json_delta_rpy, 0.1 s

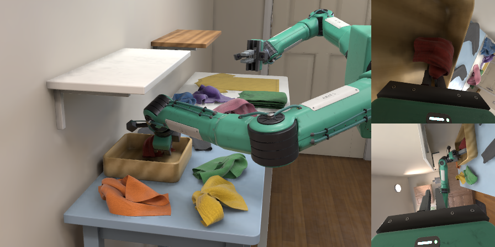R 489 -145 1075, 31 95 4, 0 5 -100, 13. L 688 160 828, 5 -63 -78, 0 -78 63, 9. Base. Camera 376 1408 1328, 19 -93 -31, -98 -21 1

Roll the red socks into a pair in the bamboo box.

{"left": {"position": {"x": 0.7, "y": 4.4, "z": 0.0}, "rotation": {"roll": -0.3, "pitch": 0.2, "yaw": -0.4}, "grip": 0.06}}
